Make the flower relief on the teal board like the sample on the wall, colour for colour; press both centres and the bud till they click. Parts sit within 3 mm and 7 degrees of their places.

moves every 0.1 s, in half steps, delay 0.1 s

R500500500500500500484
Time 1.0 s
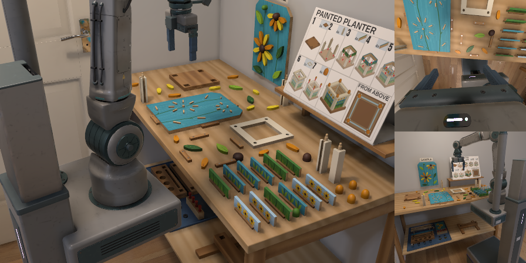C529 R487606571499600500556500417110e453533492

R505508495
R515520490500500500469
R528538480
R541554473500500500484
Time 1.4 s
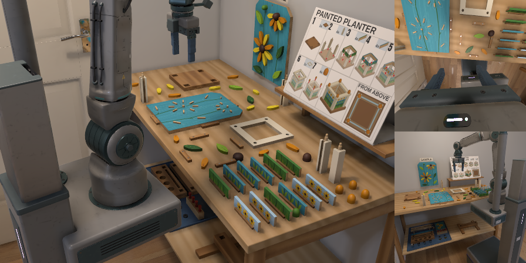C529 R489609570499600500556500417077e453533492

R550570466
R558578461500500500483
R559584459
R561584458
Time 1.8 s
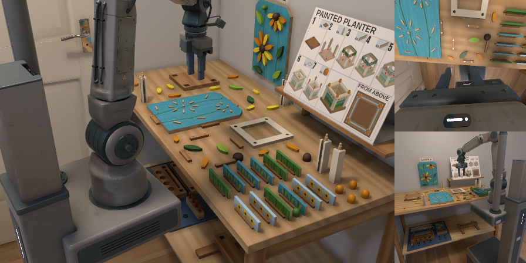C529 R499624563499600500556500417045e456533492

R559584459
R561584458
R561584456
R561584456
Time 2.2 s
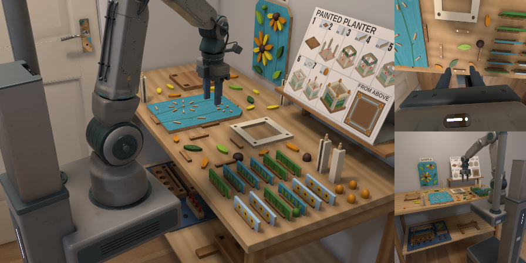C529 R512641554499600500556500417045e464535496

R559586459
R558586461502500498500
R554586463
R548584466
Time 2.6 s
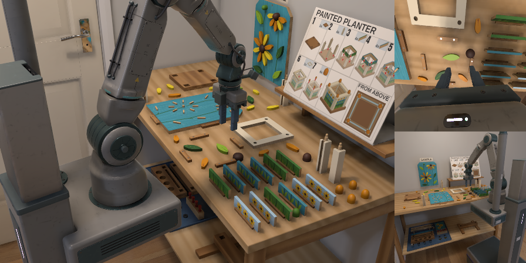C529 R524659546499600500556501417045e477539500

R537578473
R524564483
R511544493
R504526498
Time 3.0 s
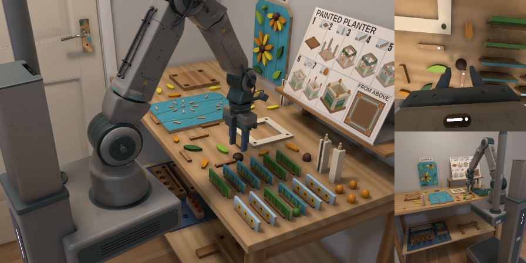C529 R530673541499600500556501417045e489545504

hold
R498502500
R500500500
hold
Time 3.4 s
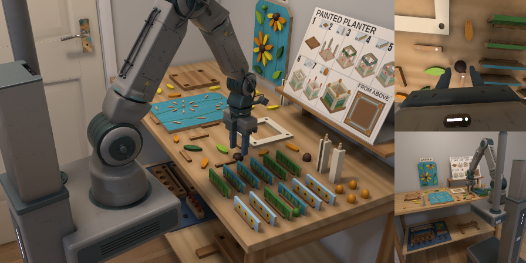C529 R531676541500600500556500417045e491547506

hold
hold
R498508500
R498516498
R500524498
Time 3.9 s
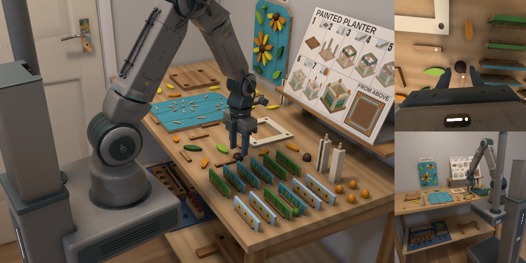C529 R530677541500600500556500417045e491547506

R500526500
R500522500
R500516500
hold
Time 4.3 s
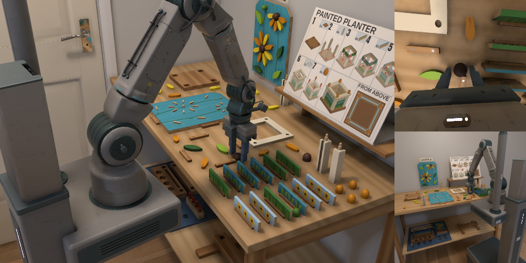C529 R530681541500600500556500417045e494549508

hold
R500500500
R500500500500500500460
R500500500500500500460
R500500500500500500467
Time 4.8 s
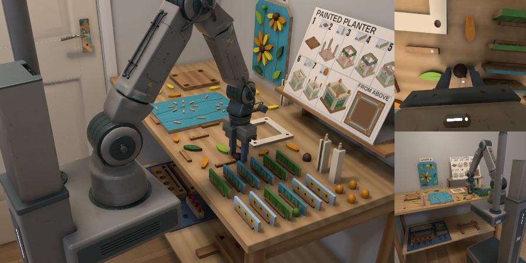C529 R531682541500600500556500417033e495550508

hold
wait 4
R500484500
R498464502
R492440515500496500500
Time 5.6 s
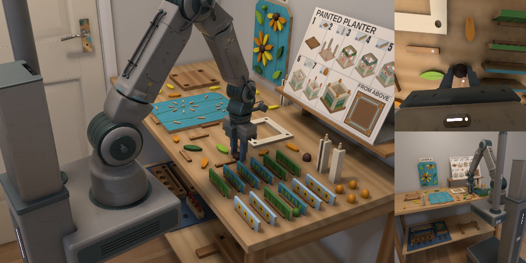C529 R531680541500600500556500417033e494549508

R482430534500490500500
R469440562500480500500
R458460586498468500500
R452480601498456500500
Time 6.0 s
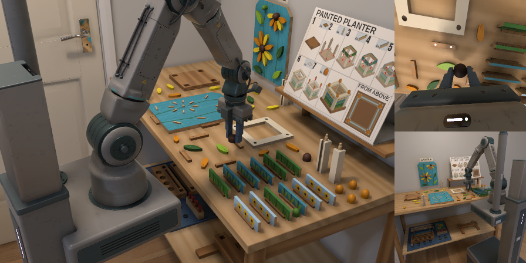C529 R526668550500600500564500423033e486544506

R448492605500450500500
R448500603502448500500
R448502603500448500500
R450502605500448500500
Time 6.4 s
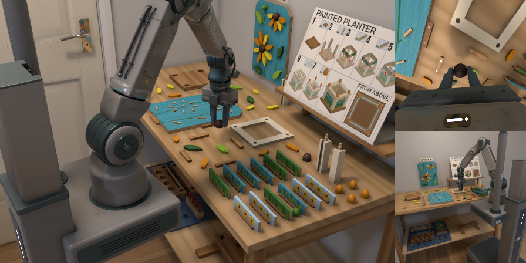C529 R516666570500600500587500450033e485546514

R450502605500448500500e514532549
R450502603502446500500
R450502603502446500500
R448502605500448500500
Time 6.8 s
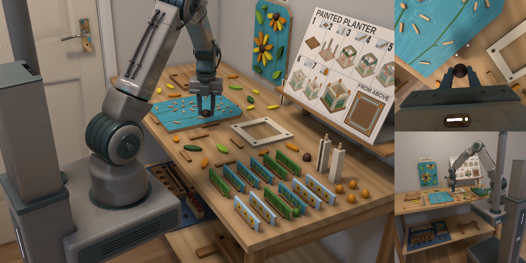C529 R505667592500600500599500486033e487553524

R448504605500448500500
R450504603500448500500
R450504601502452500500
R452508599502460500500
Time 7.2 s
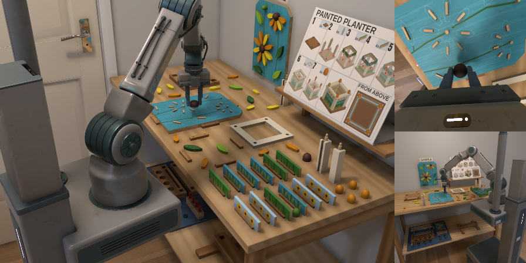C529 R495667613500600499597500523033e487562537

R457516590502472500500
R466524569500484500500
R477530545500492500500
R491526523
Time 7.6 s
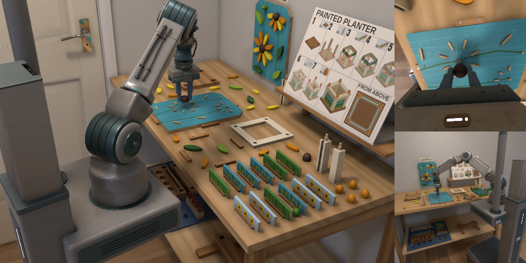C529 R487671630500600499592500540033e485574550

R497516508
R500506500
hold
hold
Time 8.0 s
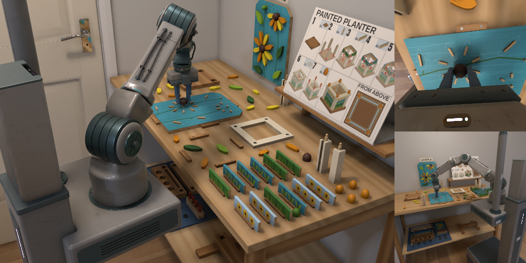C529 R486674631500600500591500541033e484577553

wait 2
R500506500
R500512498
R500516498
R500516498
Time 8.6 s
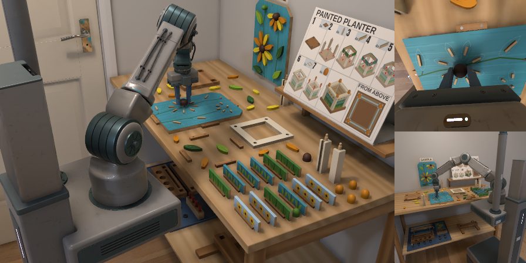C529 R486675631500600500591500541033e484578553

R500516500
R500518500
R500518500
R500520500
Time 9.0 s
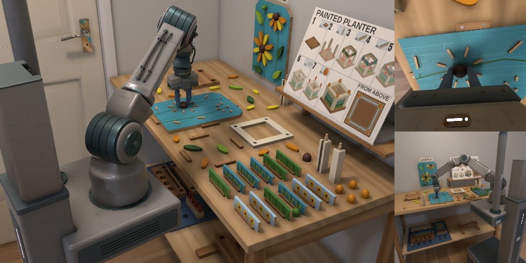C529 R486678631500600500591500541033e485579554

R500524500
R500526498
hold
hold
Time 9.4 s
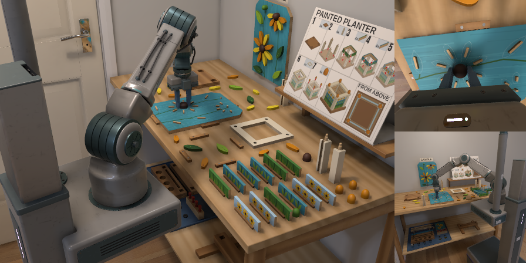C529 R486679631500600500591500540033e485579554

hold
R500506498
R500496498
R500494498
hold
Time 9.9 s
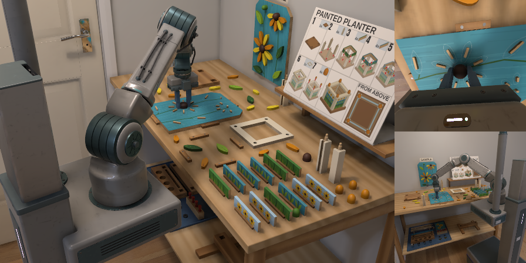C529 R486679631500600500591500541033e485579554

hold
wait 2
R500498500
R500500500500500500510
R500500500500500500507
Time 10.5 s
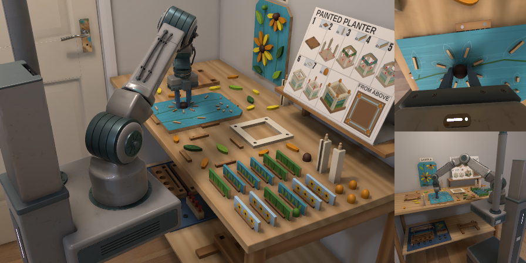C529 R486679631500600500591500541033e485579554

hold
hold
R502498498
R502484498
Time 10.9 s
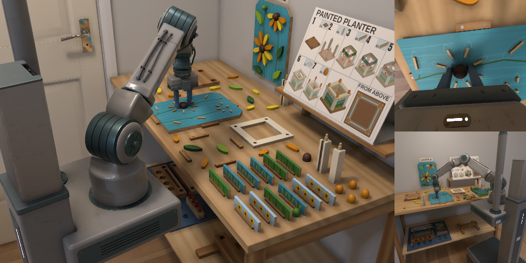C529 R486679631500600500591500541040e485579554

R502468496
R506452481
R516444462
R528452436500498500500
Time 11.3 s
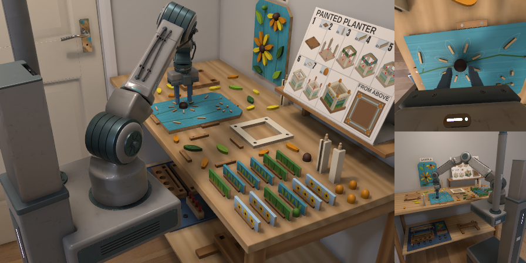C529 R487672629500600500591500541040e485576551

R536468415500496500500
R541486404500496500500
R542494402500496500497e524452429
R542500402500496500500
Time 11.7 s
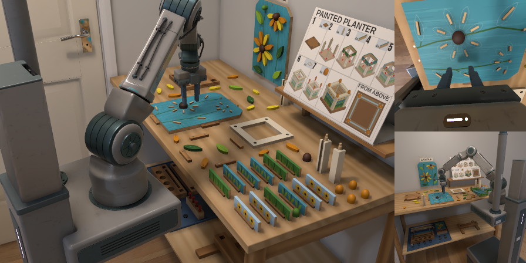C529 R494666612500600500590500543040e488563538

R542502402500496500500
R542502400498496500500
R541502402498494500500
R542502402
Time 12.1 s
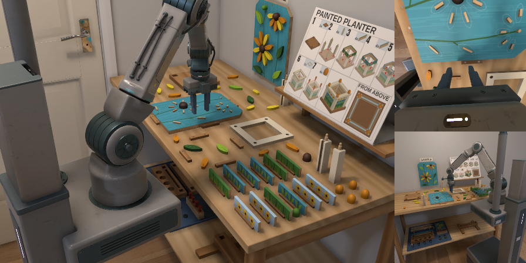C529 R503667592500600500589500545036e491555525

R542504402500496500500
R542504400500496500500
R541506402498496500500
R539514409498496500500
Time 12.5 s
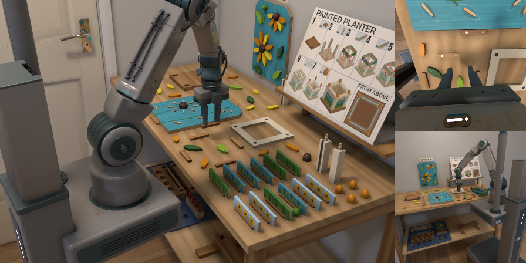C529 R511667572500600501588500548037e492549512

R536522417
R527532438
R517534462
R506528483
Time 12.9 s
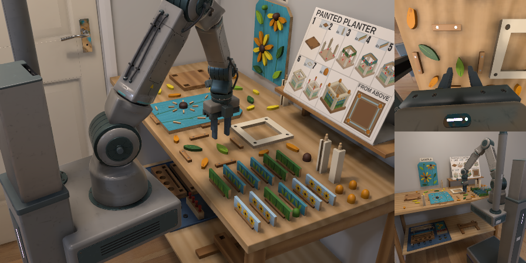C529 R518672557499600500587500549037e494548504

R503516494
R500508500
hold
hold
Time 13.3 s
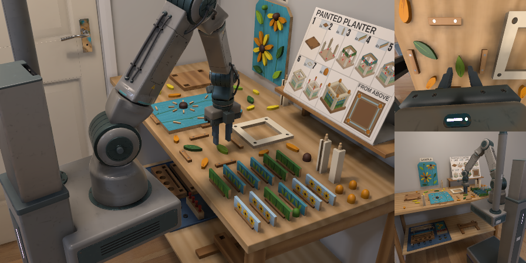C529 R518676555500600500587500550037e496549504

hold
hold
R498508500
R498518500
R498526500
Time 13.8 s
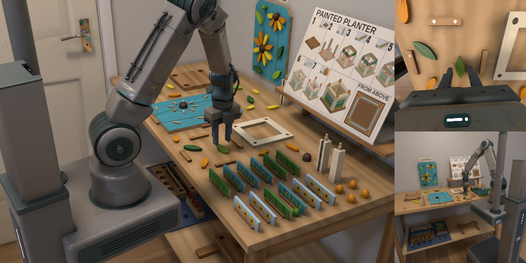C529 R518677555500600500587500549037e496549505

R500528500
R500522500
R498516500
R500508500
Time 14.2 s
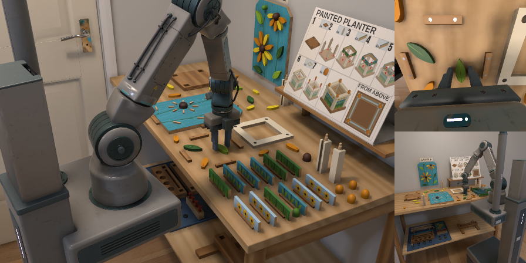C529 R518682556499600500587501549037e498552507

hold
hold
R500500500500498498463
hold
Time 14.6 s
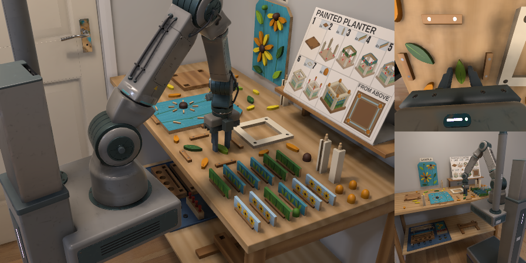C529 R518682556500600500587500549037e499552508

R500500500500500500500
hold
hold
hold
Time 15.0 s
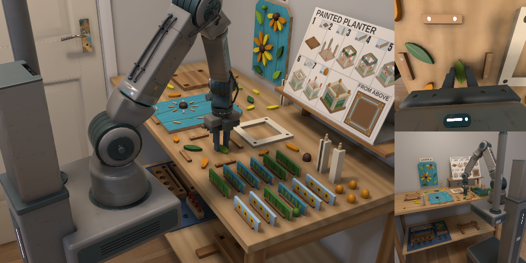C529 R518683555500600500587500550025e499552508

R500484500
R498464502500502500500
R491444509500514500500
R482436518500530500500
R475446529500546500500
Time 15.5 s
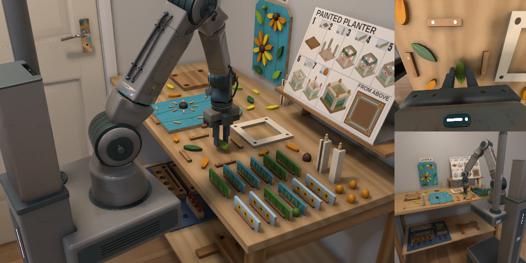C529 R517676556500600500589500547025e495549506

R470464534500558500500
R470480534500564502500
R468486534502566502500
R470490534502566500500
